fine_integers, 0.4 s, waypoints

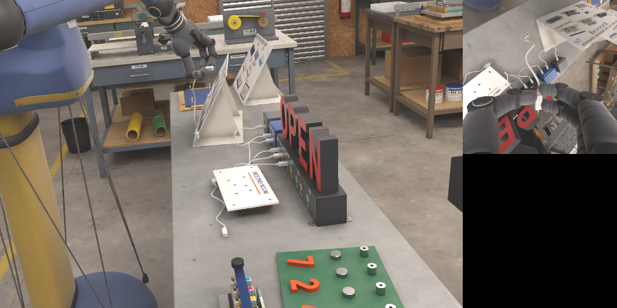R 580 -341 348, 44 39 -81, 44 69 57, 3, tips 0 -16 158, 15 7 160, -15 13 160. Base. Camera 497 -1860 673, 8 93 -37, 99 -12 -8
58031,-34106,34807,8335,25951,7644,349,0,-1618,15806,1517,670,16040,-1517,1291,16015,0,0,0

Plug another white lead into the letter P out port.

58320,-32973,34580,9335,25818,8248,0,0,-519,15256,1517,-281,15490,-1517,291,15515,-1,1,1
